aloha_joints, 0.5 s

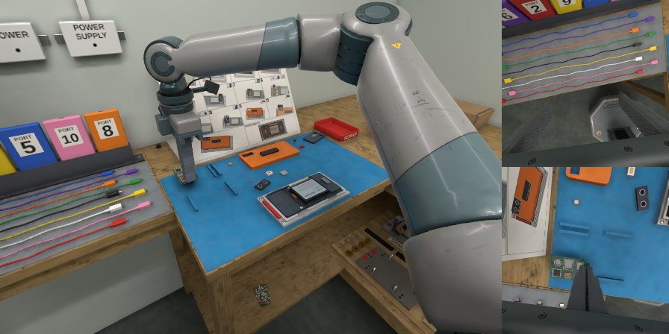R joints 118 28 -110 94 114 -83 -33, 620 -133 38, 0 0 -100, -100 -7 0, 2. L joints 145 35 -123 92 132 -94 44, 555 250 226, 0 0 -100, 0 -100 0, 128. Torso joints 462. Base. Head -28 34. Camera 134 -41 383, 73 -39 -56, -47 -88 0
[2.531, 0.619, -2.149, 1.600, 2.305, -1.636, 0.776, 1.00, 2.053, 0.482, -1.915, 1.640, 1.987, -1.444, -0.583, 0.01, 0.462, 0.000, 0.000, 0.000, -0.488, 0.594]

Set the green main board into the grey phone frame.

[2.530, 0.619, -2.150, 1.602, 2.304, -1.633, 0.777, 1.00, 2.187, 0.742, -1.939, 1.982, 2.004, -1.464, -0.507, 0.00, 0.463, 0.000, 0.000, 0.000, -0.488, 0.593]
